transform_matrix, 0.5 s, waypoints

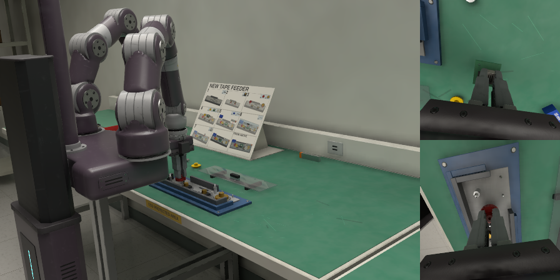R 324 63 50, 0 0 -100, 100 1 0, 11. L 359 277 75, 0 -1 -100, 0 100 -1, 12. Base. Camera -484 -1183 527, 58 77 -24, 79 -61 -6
right matrix: -0.009 1.000 0.001 0.324 1.000 0.009 0.000 0.063 0.000 0.001 -1.000 0.050; gripper: 0.011
left matrix: -1.000 -0.004 -0.002 0.359 -0.004 1.000 -0.006 0.277 0.002 -0.006 -1.000 0.075; gripper: 0.012
base: 0.000 0.000 0.000

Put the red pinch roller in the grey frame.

right matrix: -0.010 1.000 0.001 0.324 1.000 0.010 0.000 0.063 0.000 0.001 -1.000 0.037; gripper: 0.001
left matrix: -1.000 -0.004 -0.002 0.359 -0.004 1.000 -0.004 0.276 0.002 -0.004 -1.000 0.075; gripper: 0.001
